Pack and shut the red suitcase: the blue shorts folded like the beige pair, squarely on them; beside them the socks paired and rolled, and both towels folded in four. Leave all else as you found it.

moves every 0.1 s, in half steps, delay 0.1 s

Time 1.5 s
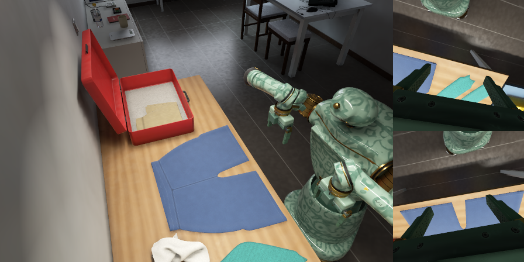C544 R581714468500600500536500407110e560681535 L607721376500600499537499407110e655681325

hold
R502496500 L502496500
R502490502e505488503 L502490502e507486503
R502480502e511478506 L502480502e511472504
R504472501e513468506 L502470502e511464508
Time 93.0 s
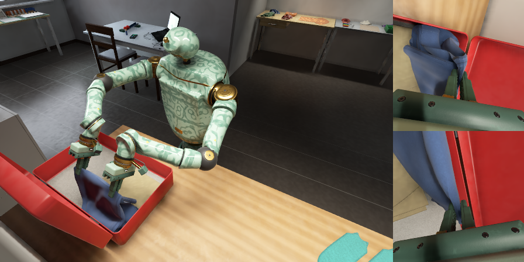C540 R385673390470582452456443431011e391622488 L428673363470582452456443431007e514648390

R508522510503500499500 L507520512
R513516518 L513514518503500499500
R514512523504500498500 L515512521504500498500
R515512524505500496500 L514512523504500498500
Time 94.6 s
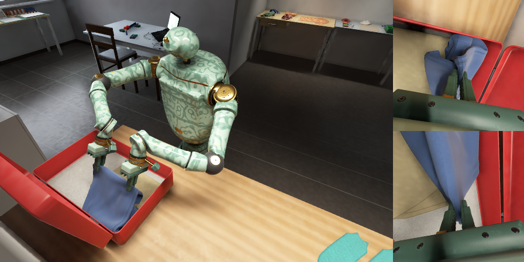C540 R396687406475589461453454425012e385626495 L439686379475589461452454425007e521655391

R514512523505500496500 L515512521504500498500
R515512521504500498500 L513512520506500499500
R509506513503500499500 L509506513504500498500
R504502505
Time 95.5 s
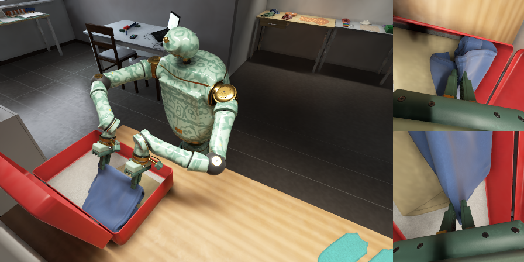C540 R398690411477591465451458423012e384627496 L441689384477591465451458423007e523656391

R513512520505500496500 L516514520505500496500
R515512521505500496500 L515512521507500497500
R515514521507500497500 L513512520507500497500
R513514520508500495500 L513514520506500494500
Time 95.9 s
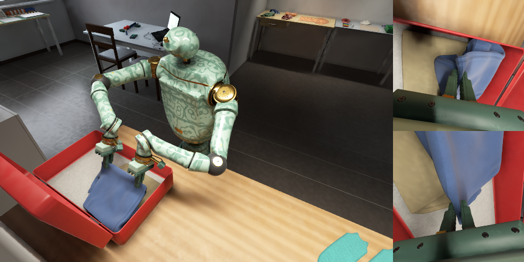C540 R401692415480593468450463422012e384627497 L444692388480593469451463422007e524657391

R514512519508500495500 L513514520506500494500
R513512520505500496500 L513512520507500497500
R515514521505500496500 L516512520507500497500
R513512520507500497500 L516512520506500494500
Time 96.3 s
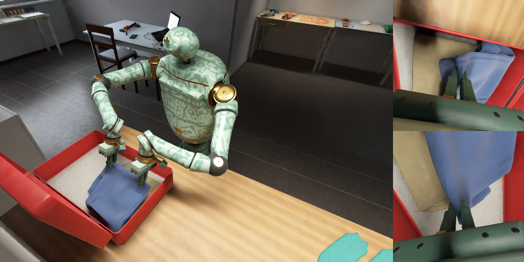C540 R404696419483595473449468420012e383628498 L447696392482595473450467420007e525658391

R514512519507500497500 L514512519506500494500
R514512519505498496500 L513514520508500495500
R513514520505500496500 L513514520507500497500e506514506
R513514520505500496500 L511514519505500496500e506514506
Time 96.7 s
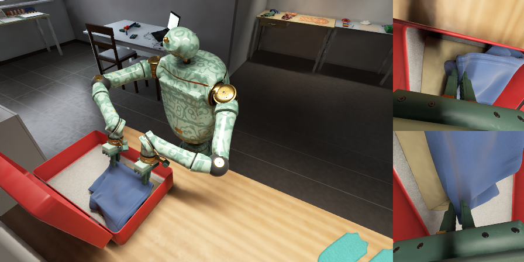C540 R407699423485596477449472419012e383629499 L450699396485596477449473419007e527659391

R513514518505500496500 L513514518505500496500e505508503
R511514516505500496500 L513514518505500496500
R511514516504500498500 L513514518505500496500
R511514519504500498500 L511514519504500498500
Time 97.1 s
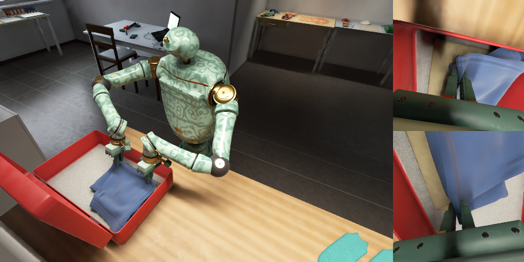C540 R409702427488597480448477418012e383631500 L452702400488597480448477418007e528661392

R511514519507500497500 L513514518504500498500
R513514518507500497500 L511514516505500496500
R513514518504500498500 L511514516505500496500
R513514518504500498500 L511514519507500497500
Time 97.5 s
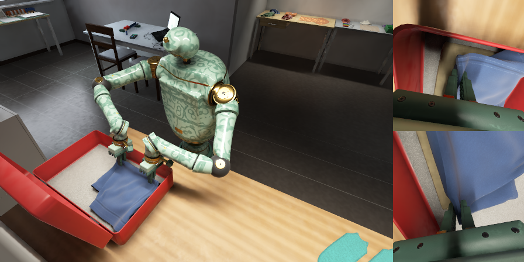C540 R412705430489598484448481417012e383633500 L454705403490598483448480417007e529663393

R510514518505500496500 L511514519507500497500
R511512516505500496500 L513514518505500496500
R508508510
R504502505 L504502505
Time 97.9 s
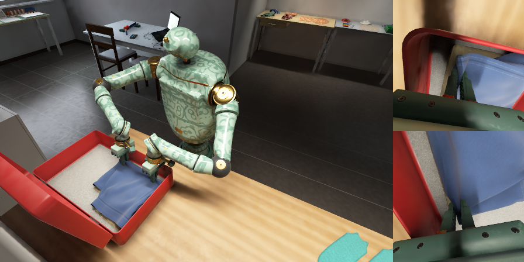C540 R414708434492599487447485417012e382634501 L457708407492599487447484416007e530664394

hold
hold
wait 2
L502500501500500500504
R503500499500500500514 L502500501500500500515
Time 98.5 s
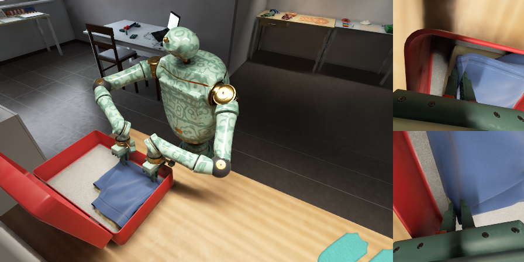C540 R414709434492599487447485417012e382635501 L457708407492599487447484416007e530664394

R504500500500500500511
R504500500500500500507 L503500499500500500511
R502500501
R502500501500500500517 L503500499500500500511
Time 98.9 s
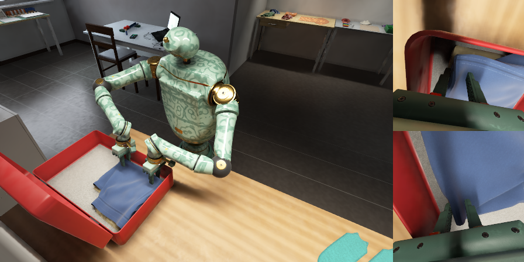C540 R414709434492599487447485416033e383635501 L457709407492599487447484416033e530664394

R502500501 L503500499
L503498502
R502490501 L503490502503500499500
R503478502503500499500 L503478502
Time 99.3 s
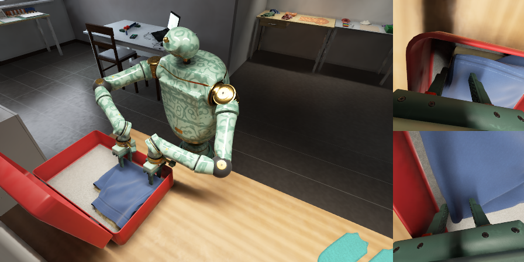C540 R415709434492599487447485416044e383635501 L458709407492599487447485416044e531664394

R502472504504500498500 L502472504504500498500
R502472504505500496500 L502474504
R501472503 L502474504504500498500
R502470501504500498508 L502470501505500496508
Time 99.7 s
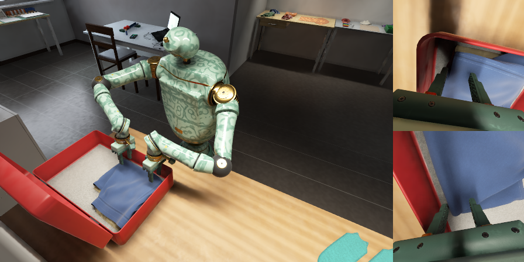C540 R415703435494599490447488416044e382632500 L458703407493599489447487416044e530661392

R499458487504500498500 L499456487
R496444473504500498515 L496444473504502498508
R493438467 L494438468
R493436467503500499508 L496436466504500498508e494458484
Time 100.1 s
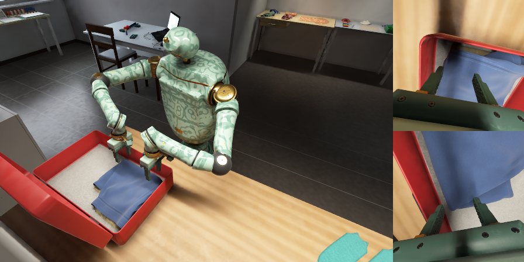C540 R414693431495600492447491416061e383626499 L458693404495600493446491416061e529654389

R492436469503500499500 L497436467e493458486
R493434467503500499508 L496436466502500497508e491454487
R493436467503500499500 L496434466e490452489
R493436467504500498509 L494434468504500498509
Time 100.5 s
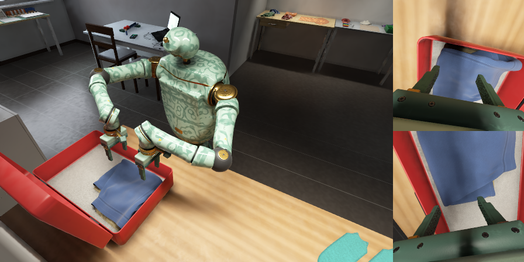C540 R413679424496600495447494416077e386618494 L457679396497600495446494416077e527644385

R493438467 L494436468
R493436467503500499508 L494436468501500498508
R494436468503500499500 L496438466501500498500
R494434468503500499508 L496436466504500498508
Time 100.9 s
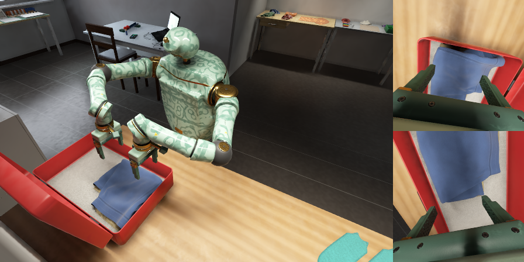C540 R412666417498600497447497415094e391610489 L455666389498600497446496416094e525634383

R493436467503500499500 L494436468
R492436469503500499508 L494436468501500498508
R492436469503500499500 L494436468501500498500
R493440470 L496440469501500498500e490440505
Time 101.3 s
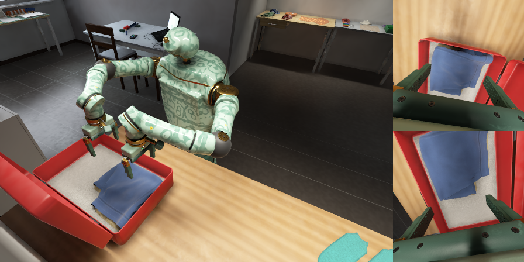C540 R410652410500600500447499415110e400603483 L454652382499600499446499416110e523623383

R496462481500500500500 L497462482
R499488494
L500498500500500500500
hold
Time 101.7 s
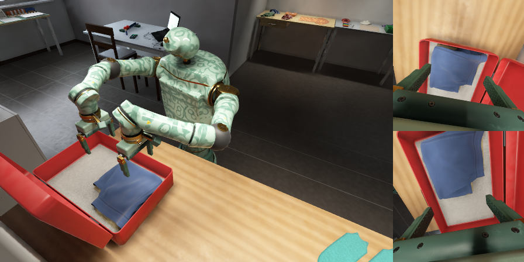C540 R410646406500600500447500415110e407599478 L454645379500600500446500416110e522615384

hold
R502498501
hold
B501499502
B505496507
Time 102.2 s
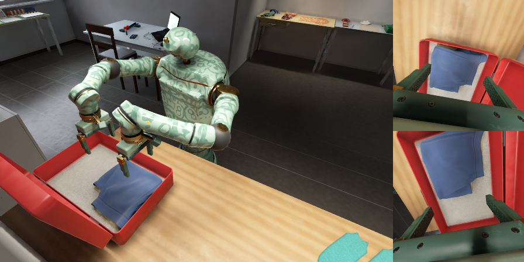C540 R410646406500600500447500415110e407599478 L454645378500600500446500416110e522615384

B509492514
B513489520
L499500502 B516487524
B518486527
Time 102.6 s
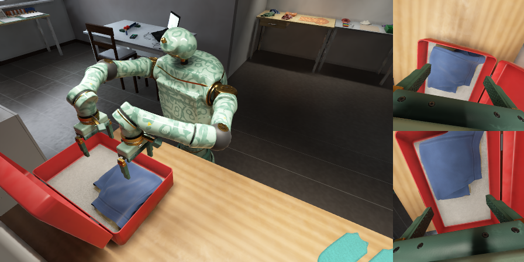C540 R409646402500600500450500413110e404599474 L455645376500600500450500414110e522615384

B518486527
B516488524
B513490519
B509493513
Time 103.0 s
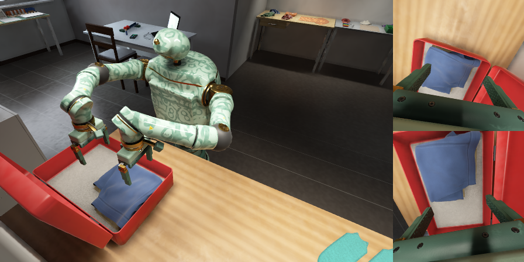C540 R409646393500600500457500410110e399599464 L456646370500600500456500410110e523615384

hold
hold
hold
hold
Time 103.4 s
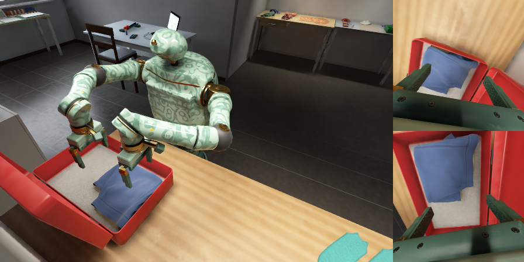C540 R409646390500600500459500409110e397599461 L457646369500600500459500409110e523615384

hold
hold
hold
R491506513498512496496 L487508506498490503496
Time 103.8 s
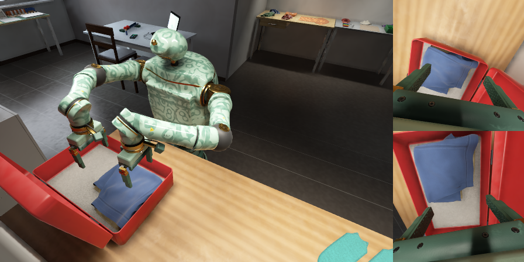C540 R409646390500600500459500409110e397599461 L457646369500600500459500409110e523615383

R481512526495526492491 L475518510496480507491
R473514530494532491500 L467522514495476508500
R473514530495530490496 L467522514496476509496
R476514530497530491500 L469522511496476509500
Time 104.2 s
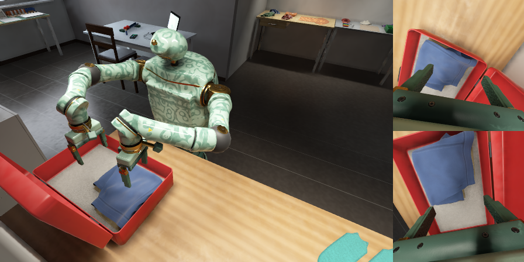C540 R405648394504600497445499416101e388601466 L452649370496600497470496405101e522617383

R476516530497530491495 L470522509495476508495
R476516530497530491500 L469522511495476508500
R476514530495530492496 L468522513496476509496
R477514528494530491500 L471522512496476509500
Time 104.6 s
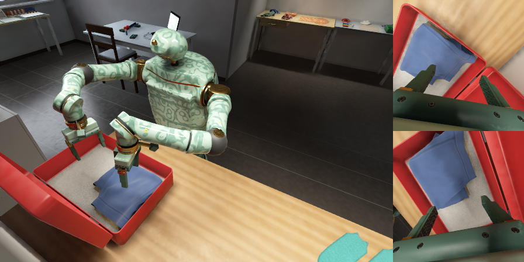C540 R400651400509599492428501431092e376604474 L445654372491599492488491401092e519620384

R476514530495532490495 L472522510495476508495
R474514529497532491500 L469522511495476508500
R474514529497530491496 L468522513496476509496
R477514528497530491500 L471522512496476509500
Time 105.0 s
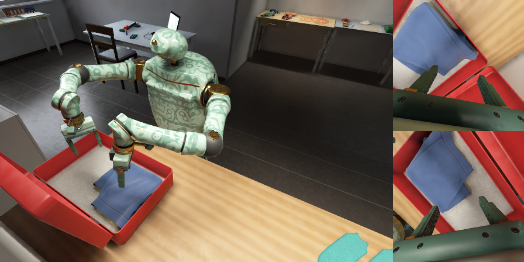C540 R394655406513598486414504450083e367609483 L439659374487598487507487401083e516623384

R475514527495530492495 L472520510495476508495e482522505
R474514529495530492500 L471522512495476508500e480518506
R474514529495530490495 L469522511496476509495
R474514529495530490500 L469520511495476508500
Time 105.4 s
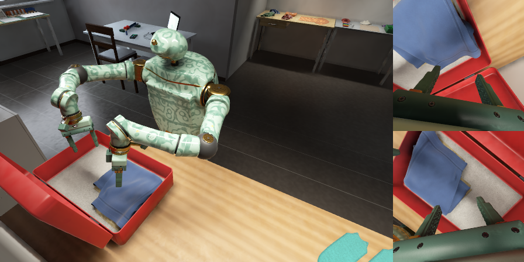C540 R389658412515597479405508470074e361614493 L432664376484597480526485405074e511627385

R474514529495530492496 L472522510495476508496
R474514529495530492500 L472522510496476509500
R474514529497530491495 L472522510496476509495
R474514529497530491500 L471522512495476508500
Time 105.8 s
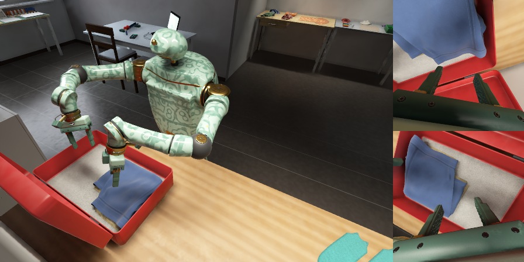C540 R383661418516595472401514492065e356619503 L425669378482595474544484411065e506629387

R473514528495530492496 L471522512495476508496
R474514529494530491500 L472522510495476508500
R474514529494530491495 L472520510496476509495
R473514528497530491500 L472520510496476509500
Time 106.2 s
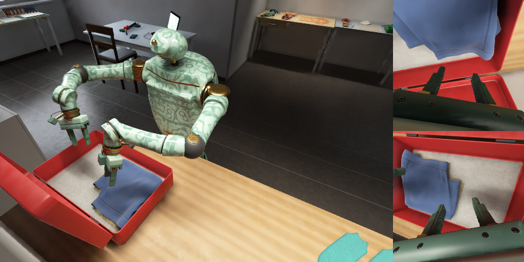C540 R377664424515592465403521514056e353623513 L419674380482592466560484422056e500631389

R473514528497530491496 L472522510495478508496
R473514528495530492500 L472522510495478508500
R474514529495530492495 L472522513495476508495
R474514529495530492500 L474520512495476508500
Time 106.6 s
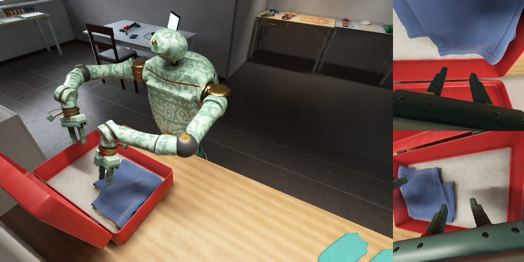C540 R370668429512590459410528535047e352627523 L413679382482590460574485434047e493633393

R475512527495528492500 L473524509495478508500
R485508516497518493500 L473536504498486506500
R494502506 L476550501
L478556498
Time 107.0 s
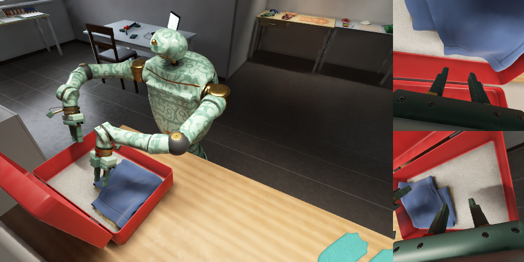C540 R365670435509588454420534550042e352628531 L407685384484588455584488447042e486636397

L478556498
L476556497
L476556497
L476558497
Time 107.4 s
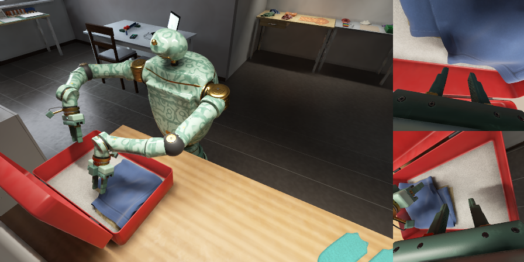C540 R365671435509588454421534550042e352629532 L401698383485588455584488447042e482642403

L478552498
L488532500
L497510501
hold
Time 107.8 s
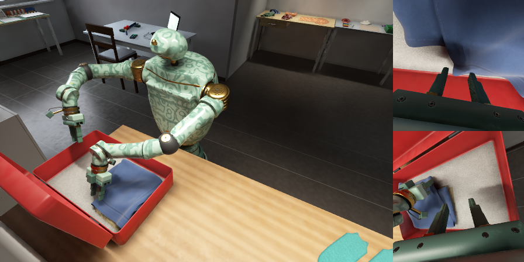C540 R365671435509588454421534550042e352629532 L397708383485588455584488447042e477647409

hold
hold
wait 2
R503500499
hold
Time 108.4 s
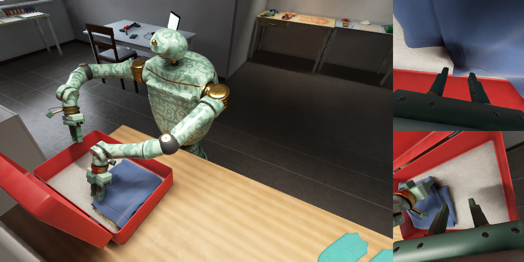C540 R365671435509588454421534550042e352629532 L397708382484588455584488447042e477647409

hold
hold
L499506497
L498512496
L496516495
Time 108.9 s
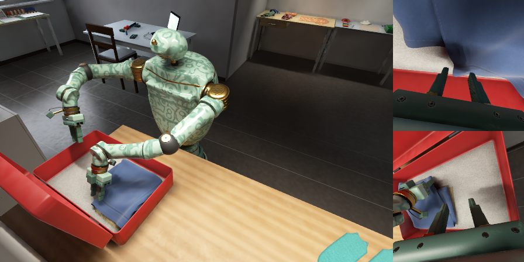C540 R365671434509588454421534550042e352629531 L397709382484588455584488447042e477647409

L496516495
L499516494
L499514494
L499514494
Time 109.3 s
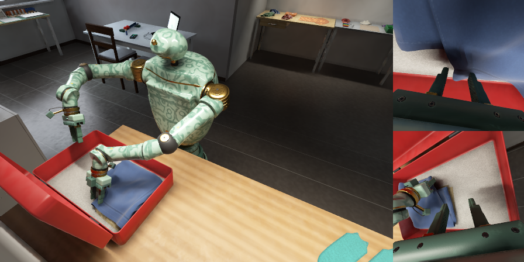C540 R365671434509588454421534550042e352629531 L396712381484588455584488447042e475649411

L498514496
L499514494
L500512496
hold
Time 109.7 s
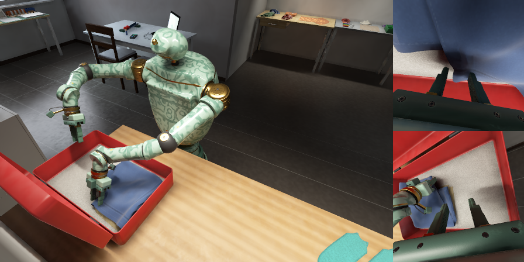C540 R366670435509588454420534550042e352629531 L396714380483588455584489447041e475649413

hold
L500506496
L500504496
hold
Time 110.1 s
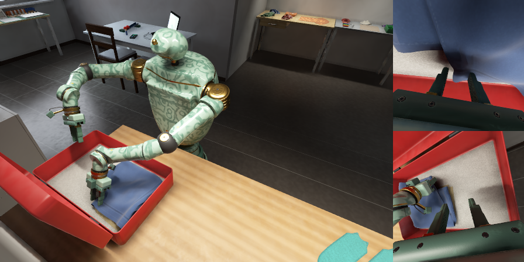C540 R366671435509588454420534550042e352629531 L396714380483588456584489446041e475650413

L500504496
hold
hold
L502504497498498499495
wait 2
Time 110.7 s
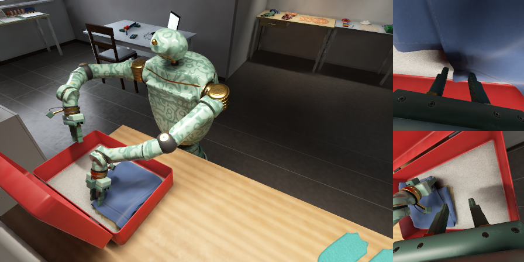C540 R366671435509588454421534550042e352629531 L396714380484588455584488447036e475649413

hold
L501504498498500499495
hold
hold
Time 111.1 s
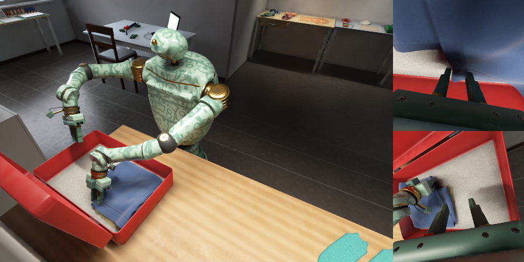C540 R366671435509588454421534550042e352629531 L396714380484588455584488447031e475649413

L501504498500500500495
hold
hold
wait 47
L500504500500500500495
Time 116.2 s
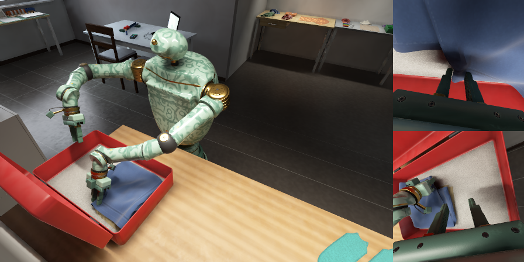C540 R366671435509588454421534550042e352629531 L396714380484588455584488447026e475649413

hold
L500504500500500500497
hold
L500504500502500501497
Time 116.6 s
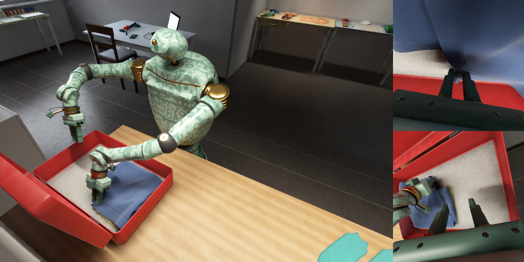C540 R366671434509588454420534550042e352629531 L396714380484587454584487447019e475649413

hold
L499506502500500500494
hold
hold
